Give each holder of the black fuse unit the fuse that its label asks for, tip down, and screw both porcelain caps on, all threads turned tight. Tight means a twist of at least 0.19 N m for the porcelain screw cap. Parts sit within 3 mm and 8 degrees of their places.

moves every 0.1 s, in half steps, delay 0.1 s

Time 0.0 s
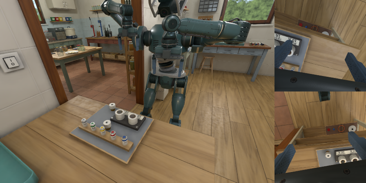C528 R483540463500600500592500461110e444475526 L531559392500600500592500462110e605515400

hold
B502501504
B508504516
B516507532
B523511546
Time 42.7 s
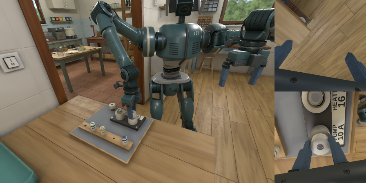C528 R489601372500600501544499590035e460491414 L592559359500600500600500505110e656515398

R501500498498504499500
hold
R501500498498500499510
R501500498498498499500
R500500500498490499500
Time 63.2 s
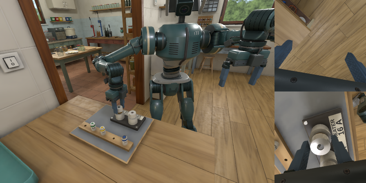C528 R471600381500600500536500593045e436555447 L592559359500600500600500505110e656515398

R500500500500388500500
R500500500501388498500
R500500500501386498500
R500500500500388500500
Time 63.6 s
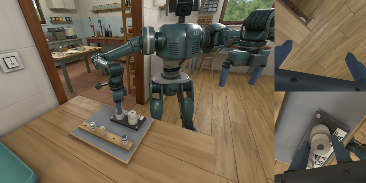C528 R471600381500600500455500589045e435551447 L592559359500600500600500505110e656515398

R500500500500388500500
R500500500500388500500
R500500500500388500500
R500500500501388498500e500500500
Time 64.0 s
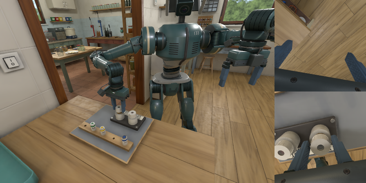C528 R471600381500600500401500516045e434548447 L592559359500600500600500505110e656515398

R500500500501388498500
R500500500500388500500
R500500500500388500500
R500500500500388500500
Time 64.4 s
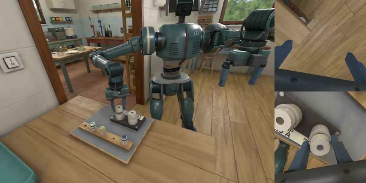C528 R471600381500600500416500446045e434548447 L592559359500600500600500505110e656515398

R500500500500388500500
R500500500500388500500
R498500499502388501500
R498500499502388501500
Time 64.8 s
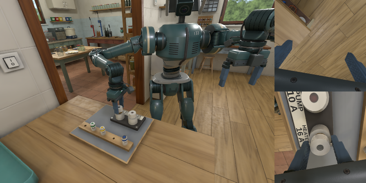C528 R471600381500600500484500401045e434546446 L592559359500600500600500505110e656515398

R500500500501388498500
R500500500501390498500
R500500500500388500500
R500500500500388500500
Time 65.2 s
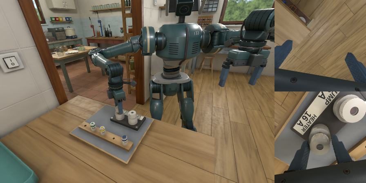C528 R471600381500600500562500422045e433544446 L592559359500600500600500505110e656515398

R500500500502388501500
R500500500502386501500
R500500500501396498500
R500500500501434498500
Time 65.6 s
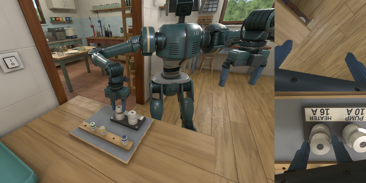C528 R471600381500600500600500492045e433544446 L592559359500600500600500505110e656515398

R500500500500476500500
hold
R500500500500500500460
R500500500500500500460
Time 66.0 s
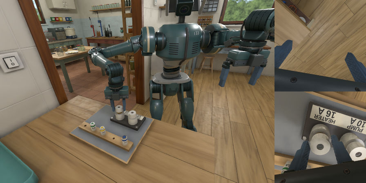C528 R471600381500600500600500503039e433544446 L592559359500600500600500505110e656515398

R500500500500502500460
R500500500500502500465
R500500500500508500500
R500500500500546500500
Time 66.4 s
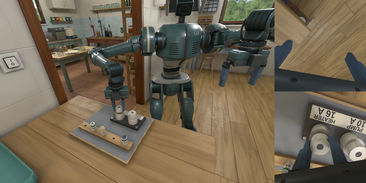C528 R471600381500600500600500500035e433544446 L592559359500600500600500505110e656515398

R500502500499588502500
R500502500499608502500
R500502500499612502500
R500504500499612502500
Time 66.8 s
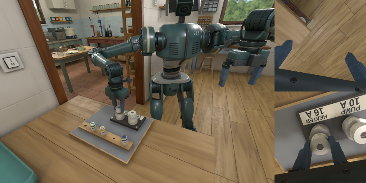C528 R471600381500600500574500433035e433544446 L592559359500600500600500505110e656515398

R500504500499610502500
R500504500499612502500e501512503
R500504500499614502500
R501504498499614502500
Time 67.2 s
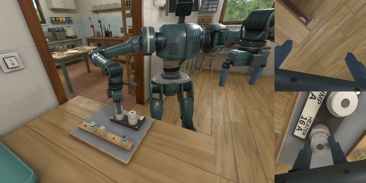C528 R471600381501600500500500400035e433546447 L592559359500600500600500505110e656515398

R501504498499612502500
R501504498499612502500
R501504498499612502500
R501504498499612502500
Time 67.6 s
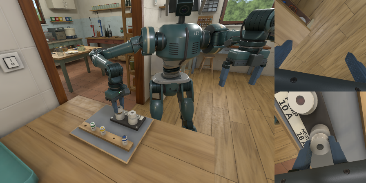C528 R471600381501600500419500441035e434547447 L592559359500600500600500505110e656515398

R501504498499612502500
R501504498499614502500
R499504497501612503500
R499506497501612503500e508524496
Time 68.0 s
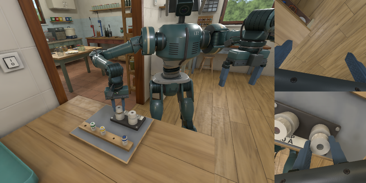C528 R471600381501600500401501510035e434548447 L592559359500600500600500505110e656515398

R499506497499612502500
R499506497499612502500
R499506497501614503500
R499504497501614503500
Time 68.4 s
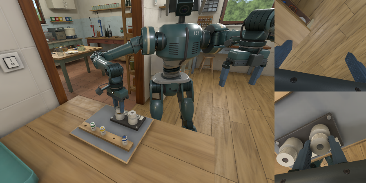C528 R471600381501600499450501587035e435551447 L592559359500600500600500505110e656515398

R498504499501612503500
R498504499501612503500
R498502499501614503500
R498502499501612503500
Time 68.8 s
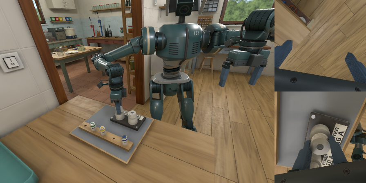C528 R471600381501600499521501598035e436554447 L592559359500600500600500505110e656515398

R498500499501604503500e509526499
R497500501502566501500
R497500501502524501500
hold
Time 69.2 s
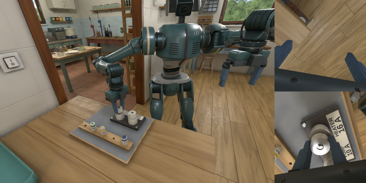C528 R471600381500600499565500576035e437558447 L592559359500600500600500506110e656515398

hold
R499500502502498501510
R499500502502488501500
R499500502502452501500
R500500500500414500500
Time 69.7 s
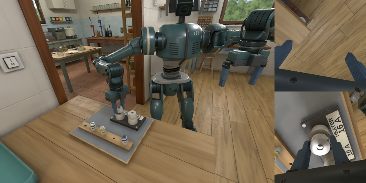C528 R471600381500600500559500581045e437557447 L592559359500600500600500505110e656515398

R500500500500394500500
R500500500500390500500
R500500500501388498500
R500498500502388501500
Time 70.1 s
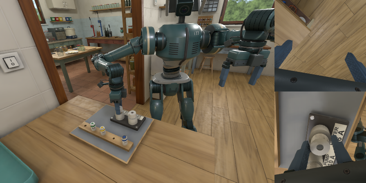C528 R471600381500600500475500597045e435552447 L592559359500600500600500505110e656515398

R500500500500388500500
R500500500500388500500
R500500500501388498500
R501500498501388498500
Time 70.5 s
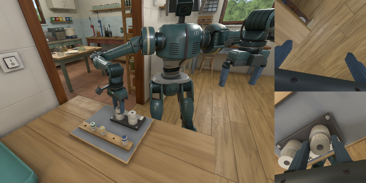C528 R471600381500600500411500546045e434549447 L592559359500600500600500505110e656515398

R498500499500388500500
R500500500500386500500
R500500500500388500500
R500500500500388500500
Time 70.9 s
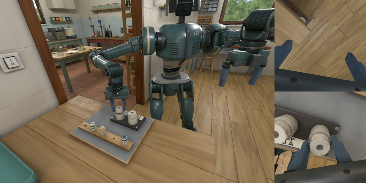C528 R471600381500600500403500475045e434547447 L592559359500600500600500505110e656515398

R500500500500388500500
R500500500501388498500
R500500500501388498500
R500500500500388500500
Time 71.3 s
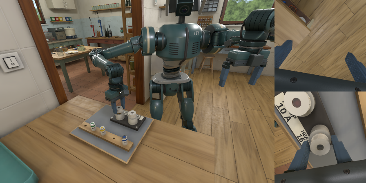C528 R471600381500600500454500411045e433545447 L592559359500600500600500505110e656515398

R500500500500388500500
R500500500502386501500
R500500500502388501500
R500500500500388500500
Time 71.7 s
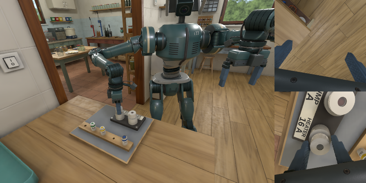C528 R471600381500600500535500406045e433545446 L592559359500600500600500505110e656515398

R500500500501390498500
R500500500501388498500
R500500500500386500500
R500500500500396500500
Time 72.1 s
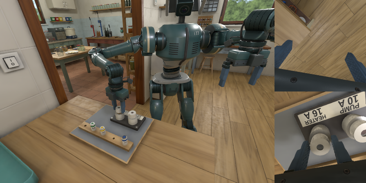C528 R471600381500600500596500473045e433544446 L592559359500600500600500505110e656515398

R500500500500434500500
hold
hold
R500500500500500500460
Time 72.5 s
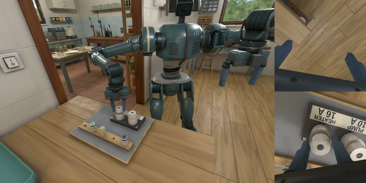C528 R471600381500600500600500502045e433543446 L592559359500600500600500505110e656515398

R500500500500500500460
R500500500500500500460
R500500500500500500464
R500500500500508500500
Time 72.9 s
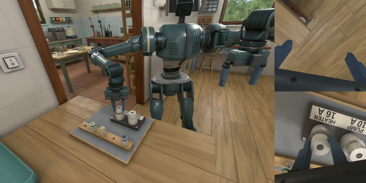C528 R471600381500600500600500502035e433543446 L592559359500600500600500505110e656515398

R500500500500548500500
R500502500500588500500
R500502500500608500500e504516500
R500504500500612500500
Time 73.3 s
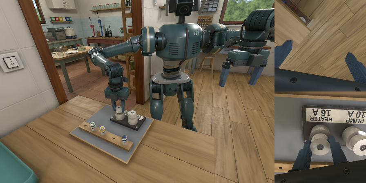C528 R471601381500600500587500450035e433545446 L592559359500600500600500505110e656515398

R500504500500612500500
R500504500499614502500
R500504500499614502500
R500506500500612500500
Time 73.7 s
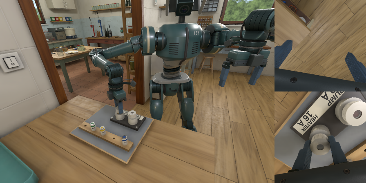C528 R471601381500600500531500405035e434546447 L592559359500600500600500505110e656515398

R500506500500612500500
R500506500499612502500
R500506500500612500500
R500506500500612500500
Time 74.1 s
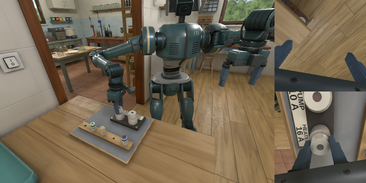C528 R471601381500600500442500419035e434547447 L592559359500600500600500505110e656515398

R500506500499612502500
R500506500499612502500
R500506500499614502500
R500506500499612502500
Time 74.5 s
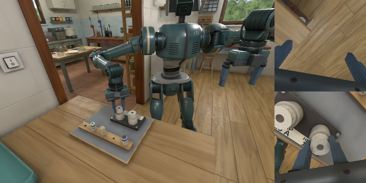C528 R471601381501600500401501489035e434549447 L592559359500600500600500505110e656515398

R500506500499612502500
R500506500499612502500
R500506500499612502500
R500506500501614503500
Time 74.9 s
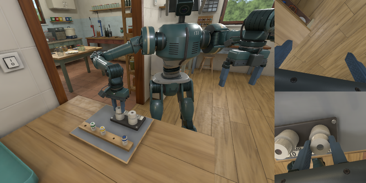C528 R471601381501600499419501559035e435551447 L592559359500600500600500505110e656515398

R500504500501612503500
R500504500502612501500
R500504500500612500500
R500502500500612500500e508524501
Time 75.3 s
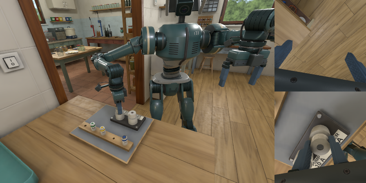C528 R471601381500600499490501599035e436553447 L592559359500600500600500505110e656515398

R500502500502612501500
R500500500500606500500
R500500500500566500500
R500500500502524501500
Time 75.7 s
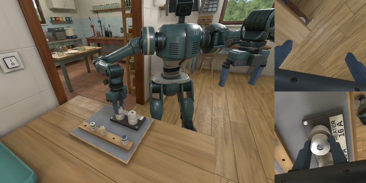C528 R471601381500600500564500577035e437558448 L592559359500600500600500505110e656515398

hold
hold
R500500500500498500510
R500500500500490500500
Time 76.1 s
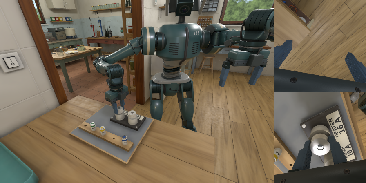C528 R471601381500600500565500576035e437558448 L592559359500600500600500505110e656515398

R500500500500454500500
R500500500500418500500
R500500500502400501500
R500500500502394501500
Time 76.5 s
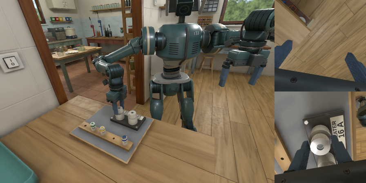C528 R471601381500600500528500596045e436555447 L592559359500600500600500505110e656515398

R500500500501392498500
R500500500501390498500
R500500500500392500500
R500500500500394500500
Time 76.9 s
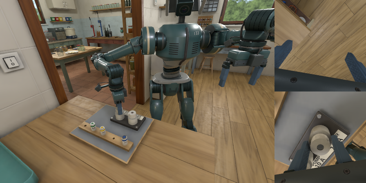C528 R471601381500600500442500581045e435551447 L592559359500600500600500505110e656515398

R500500500500392500500
R500500500501392498500e497494501
R500500500501392498500
R498500499500392500500
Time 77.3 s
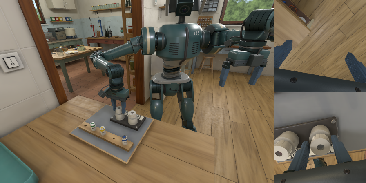C528 R471601381500600500403500525045e434549447 L592559359500600500600500505110e656515398

R500500500500392500500
R500500500500400500500
R500500500500436500500
hold
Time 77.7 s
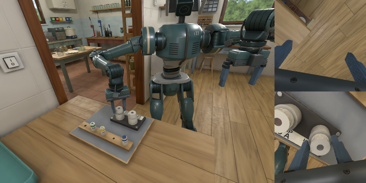C528 R471601381500600500412500452045e434548447 L592559359500600500600500505110e656515398

hold
R500500500500500500460
R500500500500500500460
R500500500500500500460
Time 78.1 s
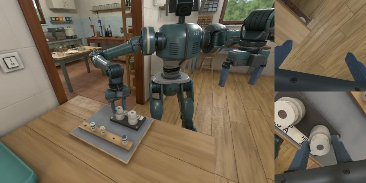C528 R471601381500600500414500449035e434548447 L592559359500600500600500505110e656515398

hold
R500500500500508500500
R500502500500546500500
R500502500500588500500
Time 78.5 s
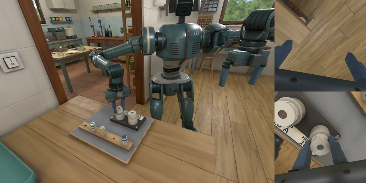C528 R471601381500600500411500454035e434548447 L592559359500600500600500505110e656515398

R500502500500606500500
R500504500500610500500
R500504500500610500500e504516501
R500506500500610500500
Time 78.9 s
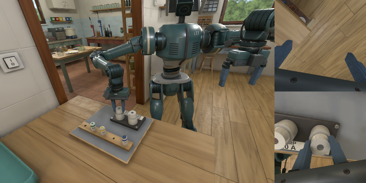C528 R471601381500600500405500530035e435550447 L592559359500600500600500505110e656515398

R500506500499610502500
R500506500499610502500
R500508500499610502500
R500508500499610502500
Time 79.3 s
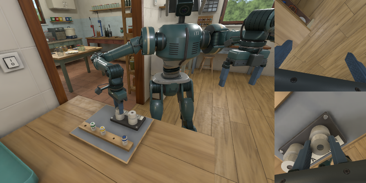C528 R471601381500600500457500590035e435553447 L592559359500600500600500505110e656515398

R500508500499610502500e507524503
R500510500499606502500
R500510500499586502500
R500508500499558502500
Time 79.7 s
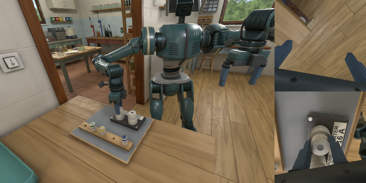C528 R471601381500600500533500594035e437556447 L592559359500600500600500505110e656515398

R500508500499532502500
hold
hold
hold
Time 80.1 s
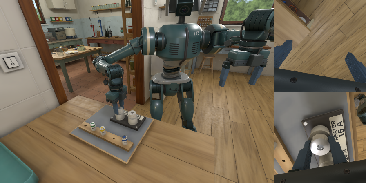C528 R471601381500600500550500586035e437557448 L592559359500600500600500505110e656515398

R500506500499500502525
R500504500
hold
hold
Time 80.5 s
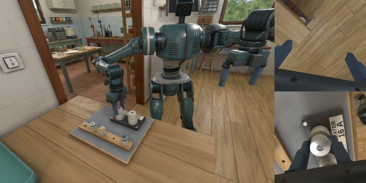C528 R471602381500600500550500586053e437557448 L592559359500600500600500505110e656515398

hold
hold
R500498500
R500484500
R500464500
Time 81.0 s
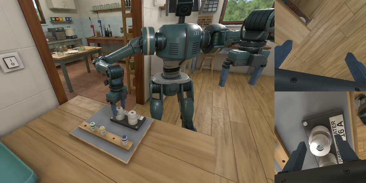C528 R471601381500600500550501586060e437557447 L592559359500600500600500505110e656515398

R499442502
R495428507e485448494
R487422519e471396515
R479426533e468352539
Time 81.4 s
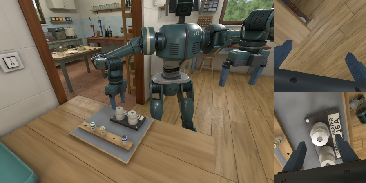C528 R470589382499600499550501586060e433544448 L592559358500600500600500505110e656515398

R480446537501498498500
R484466532
R484476530500500500500
R483476530
